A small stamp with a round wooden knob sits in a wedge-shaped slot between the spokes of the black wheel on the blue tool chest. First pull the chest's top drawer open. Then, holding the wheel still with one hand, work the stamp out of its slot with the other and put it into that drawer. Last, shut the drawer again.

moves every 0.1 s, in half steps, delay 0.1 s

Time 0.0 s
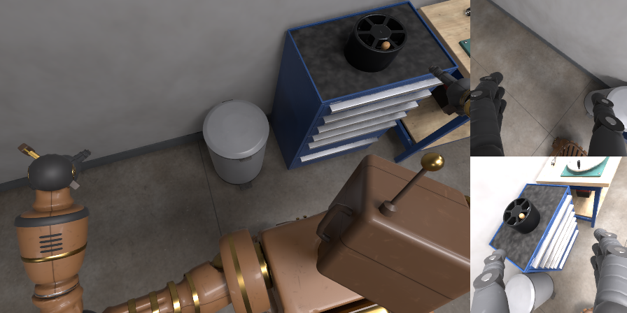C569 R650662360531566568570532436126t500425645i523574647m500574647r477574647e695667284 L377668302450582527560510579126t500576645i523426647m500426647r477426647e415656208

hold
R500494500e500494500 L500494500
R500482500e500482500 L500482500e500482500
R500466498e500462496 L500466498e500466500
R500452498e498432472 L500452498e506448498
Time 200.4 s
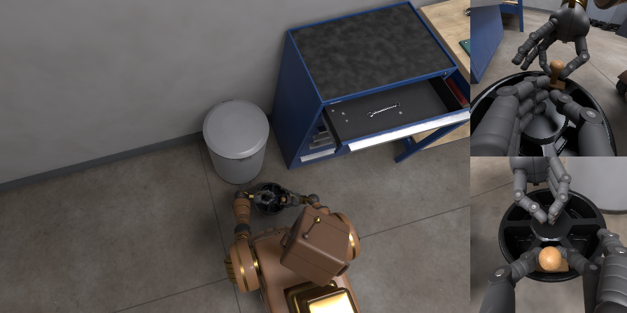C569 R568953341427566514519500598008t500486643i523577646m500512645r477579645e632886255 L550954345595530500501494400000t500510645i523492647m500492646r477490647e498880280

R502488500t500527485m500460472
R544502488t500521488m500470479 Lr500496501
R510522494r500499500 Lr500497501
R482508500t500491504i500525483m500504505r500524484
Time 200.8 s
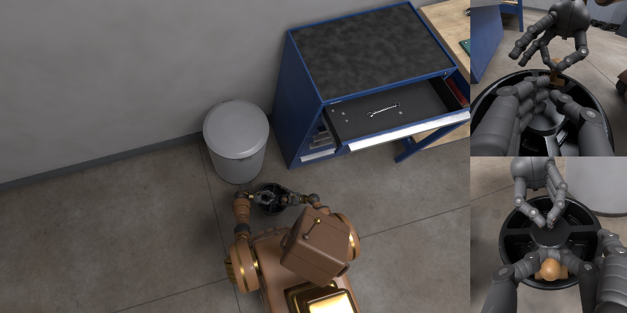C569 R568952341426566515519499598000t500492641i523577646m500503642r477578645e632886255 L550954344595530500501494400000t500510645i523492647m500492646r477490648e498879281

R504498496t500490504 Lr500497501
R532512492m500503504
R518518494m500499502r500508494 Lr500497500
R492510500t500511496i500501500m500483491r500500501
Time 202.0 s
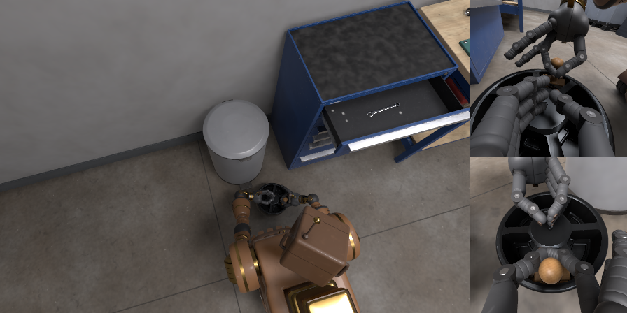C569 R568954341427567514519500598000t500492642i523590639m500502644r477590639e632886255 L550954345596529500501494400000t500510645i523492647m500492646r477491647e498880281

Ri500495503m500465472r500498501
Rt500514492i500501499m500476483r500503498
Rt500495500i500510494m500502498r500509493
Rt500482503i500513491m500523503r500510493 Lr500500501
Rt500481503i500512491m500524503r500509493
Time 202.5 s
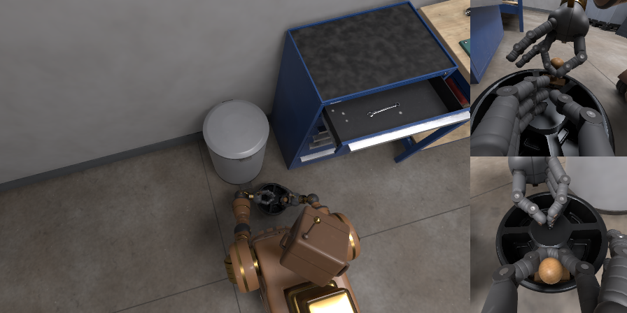C569 R568954341427567514519500598000t500489642i523593637m500504644r477593637e632886255 L550954345596530500501494400000t500510645i523492647m500492646r477491647e498880281

Rm500521503r500507494
Ri500506495
Rr500503497
Ri500506495 Lr500500499
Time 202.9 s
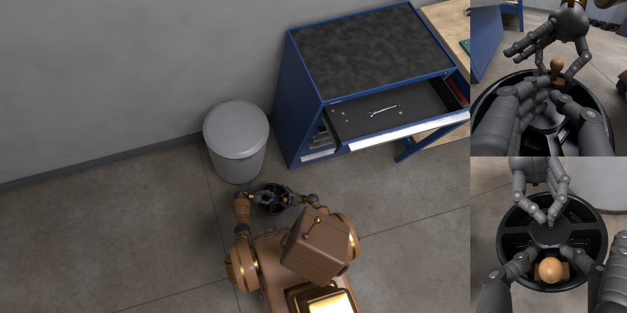C569 R568954341427567514519500598036t500473645i523599633m500526647r477601630e632886255 L550954345595530500501494400000t500510645i523492647m500492646r477491647e498880281

Ri500503498
R500500500t500501500m500499500
R506502500500502500500t500501500
R512506500500506500500
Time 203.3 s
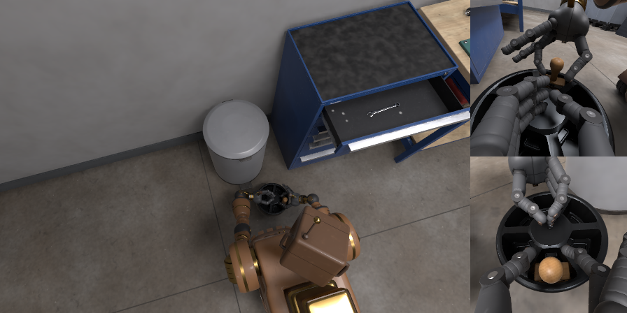C569 R568954341427567514519500598037t500472645i523602630m500527647r477603629e632886255 L550954345596530500501494400000t500510645i523492647m500492646r477491646e498880281

R518504498 Lr500501500
R522502496
R524500496
R524500496
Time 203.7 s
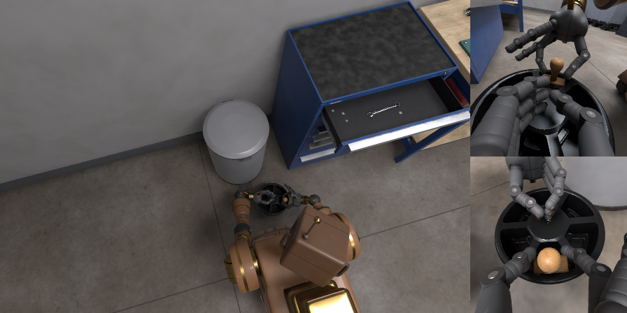C569 R572954341427567516522500598036t500472645i523602629m500526647r477603629e636885254 L550954345596530500501494400000t500510645i523492647m500492646r477491647e498880281

Lr500501500
R504500498
hold
hold
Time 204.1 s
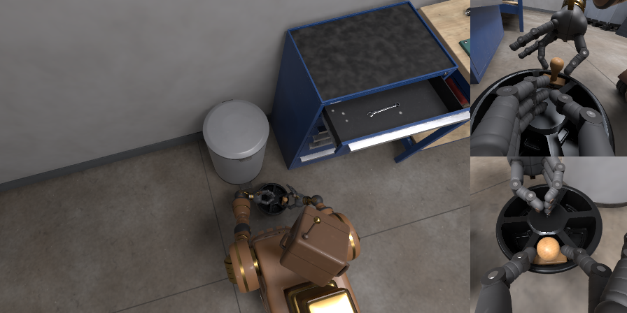C569 R575955340427567516522500598036t500472645i523602629m500526647r477603629e638884254 L550954345596530500501494400000t500510645i523492647m500492646r477491647e498880281

R500498502 L496496498r500501500
R498498502t500505500m500496500 L492492496
Rm500495500
Rt500505500m500495500
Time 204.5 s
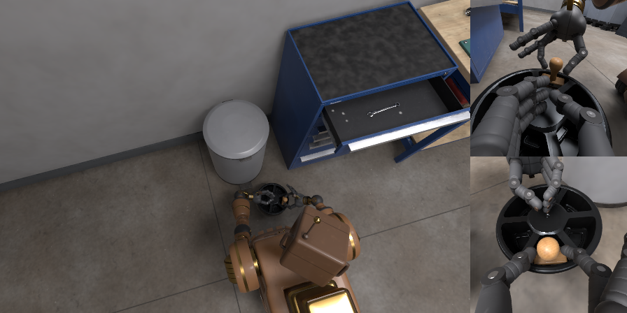C569 R574954340427567516522500598033t500474645i523602629m500524647r477603629e638884254 L549953344595530500501494400000t500510645i523492647m500492646r477492647e499881278

Rt500505500m500495500
Rt500505500m500495500
Rt500505500m500495500
Rt500504499m500493498
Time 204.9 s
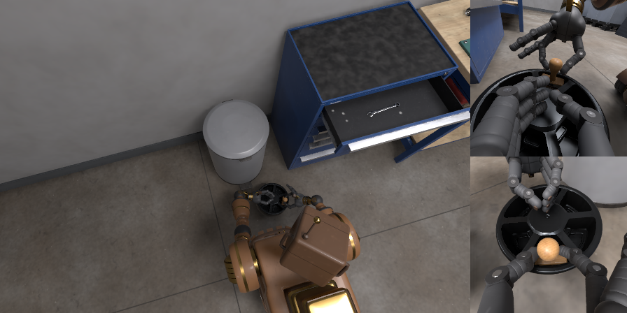C569 R574954340427567516522500598022t500480645i523602629m500519647r477603629e638884254 L549953344595530500501494400000t500510645i523492647m500492646r477492647e499881278

Rt500512495i500495504m500481492r500495504
Rt500518492i500494505m500472487r500494505
Rt500519492i500494505m500472486r500494505
Rt500520492i500494505m500470486r500494505
Rt500520491i500494505m500470485r500494505
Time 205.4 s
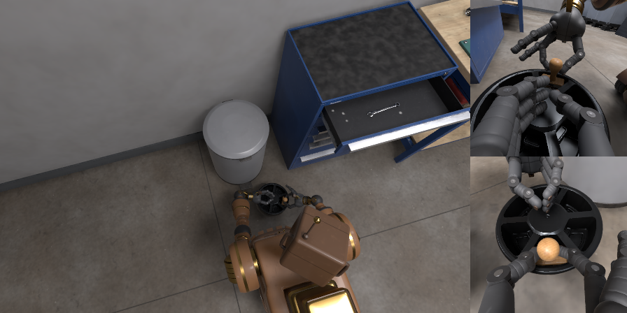C569 R574955340427567516521500598019t500481644i523596634m500518646r477596634e638884254 L549953344595530500501494400000t500510645i523492647m500492646r477492647e499881278

Ri500493505m500469484r500493505
Rt500521491i500493504m500468484r500493504
Rt500521490i500493504m500467483r500493504
Rt500522490i500493504m500467482r500493504
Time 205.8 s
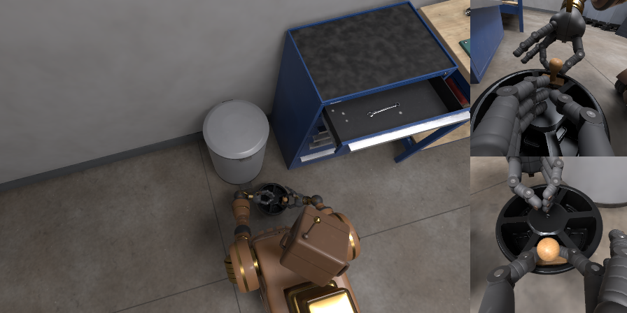C569 R574955340427567516521500598018t500481644i523588640m500517646r477588640e638884254 L549953344595530500501494400000t500510645i523492647m500492646r477492647e499881278

Ri500493504m500466482r500493504
R502496500t500523489i500493504m500465481r500493504
R502494500t500524489m500464480r500494503
Rt500525487i500497501m500462478
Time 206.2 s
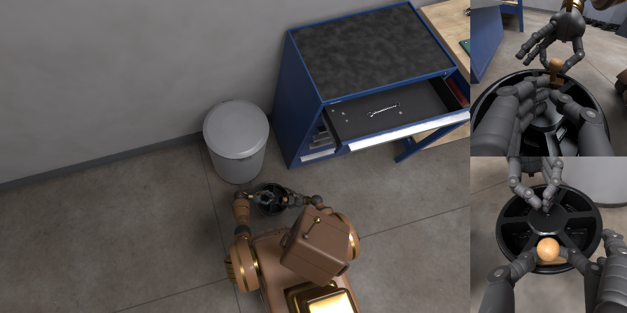C569 R574955340427567516522500598018t500482644i523580645m500517646r477580645e638884254 L549953344595530500501494400000t500510645i523492647m500492646r477492647e499881278

Rt500528485m500459474
Rt500530484i500498500m500456472
Rr500499500
R498494502
R492494502
R486496504
R484498504
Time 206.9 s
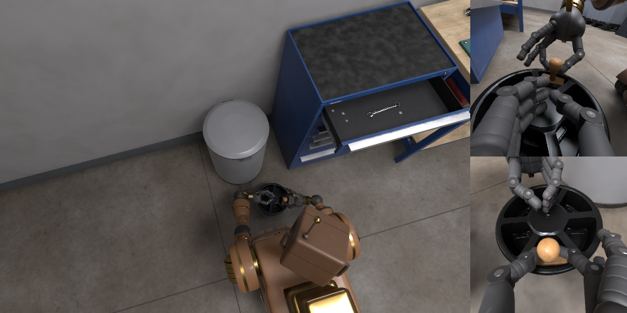C569 R573954341427567516521500598017t500482644i523577645m500517646r477577645e636885254 L549953344595530500501494400000t500510645i523492647m500492646r477492647e499881278

R482498504
R482496504
R484496504
R484496502
